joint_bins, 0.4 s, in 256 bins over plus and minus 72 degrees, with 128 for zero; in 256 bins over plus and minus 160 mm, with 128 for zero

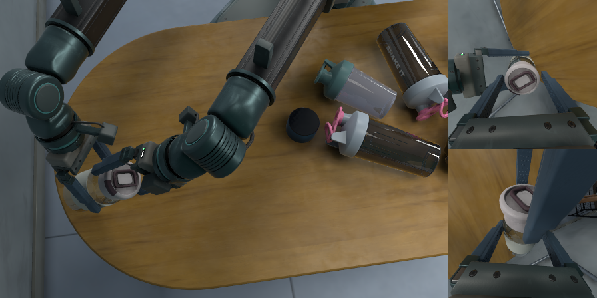R joints -12 230 212 19 -79 78, 901 96 103, 11 35 -93, 91 35 24, 73. L joints 7 158 179 39 -72 -169, 875 131 149, 38 -56 -73, -28 69 -67, 80. Torso joints 481. Camera 943 400 868, -28 -21 -93, -60 80 0

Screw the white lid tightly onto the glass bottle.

128 126 126 129 130 129 202 131 124 124 137 128 130 255 128
